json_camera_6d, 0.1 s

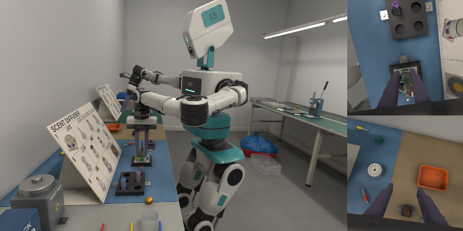R -319 -40 1251, -42 90 15, -18 -24 95, 60. L -146 169 914, -4 97 23, -100 -2 -10, 25. Base. Camera 449, 5 -97 -24
{"right": {"position": [-0.319, -0.040, 1.251], "rotation": [-0.890, -0.372, -0.262, -0.180, -0.241, 0.954], "gripper": 0.060}, "left": {"position": [-0.146, 0.169, 0.914], "rotation": [0.087, 0.238, -0.967, -0.995, -0.023, -0.095], "gripper": 0.025}, "base": [0.000, 0.000, 0.000]}

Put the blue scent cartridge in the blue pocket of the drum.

{"right": {"position": [-0.319, -0.040, 1.251], "rotation": [-0.890, -0.373, -0.262, -0.180, -0.241, 0.954], "gripper": 0.060}, "left": {"position": [-0.147, 0.162, 0.912], "rotation": [0.078, 0.238, -0.968, -0.996, -0.025, -0.087], "gripper": 0.031}, "base": [0.000, 0.000, 0.000]}
